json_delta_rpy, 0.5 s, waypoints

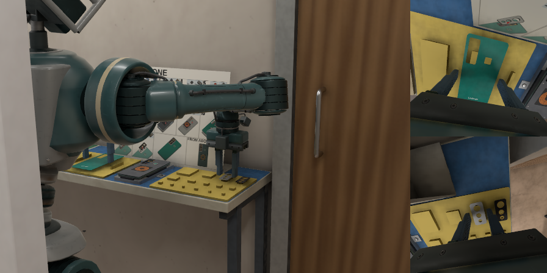R 492 -221 29, 0 0 -100, 4 -100 0, 36. L 439 206 29, 0 0 -100, 1 -100 0, 88. Base. Camera -867 -924 527, 84 48 -25, 49 -87 -1

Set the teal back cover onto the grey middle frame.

{"left": {"position": {"x": 0.0, "y": 0.0, "z": -5.8}, "grip": 0.78}, "base": {"forward": -0.1, "left": 0.2, "turn_left": 0.0}}
